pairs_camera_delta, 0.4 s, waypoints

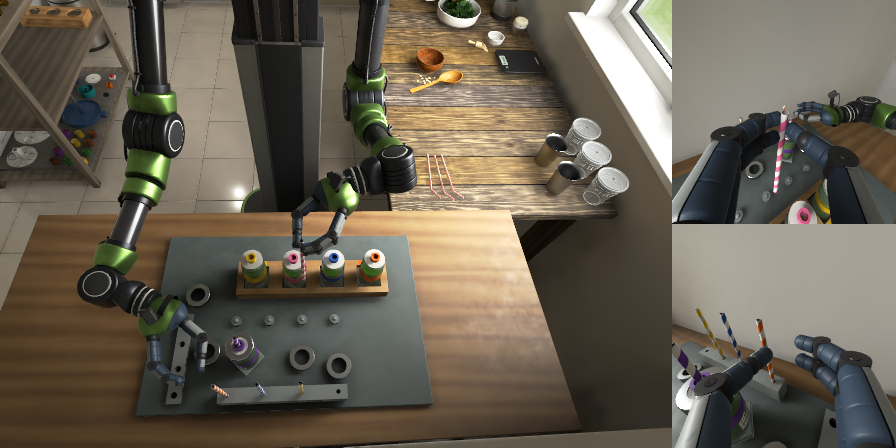R -283 281 729, 51 83 -21, -84 44 -31, 24, tips 0 -21 145, 12 20 147, -12 20 147. L -61 36 710, -54 80 -26, -84 -49 24, 3, tips 0 10 146, 12 -10 147, -12 -11 147. Base. Camera 1808, 6 -51 -86

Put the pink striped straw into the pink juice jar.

R: position x=-1 y=+0 z=+0 grip=-1 thumb thumb_x=+0 thumb_y=+0 thumb_z=+0 index index_x=+0 index_y=+0 index_z=+0 middle middle_x=+0 middle_y=+1 middle_z=+0 | L: position x=-21 y=-48 z=+21 rotation rx=-0.2 ry=+0.3 rz=+0.8 grip=-3 thumb thumb_x=+0 thumb_y=-6 thumb_z=-3 index index_x=+0 index_y=+6 index_z=-2 middle middle_x=+0 middle_y=+4 middle_z=-2 | base forward=+0 left=+0 turn_left=+0.0
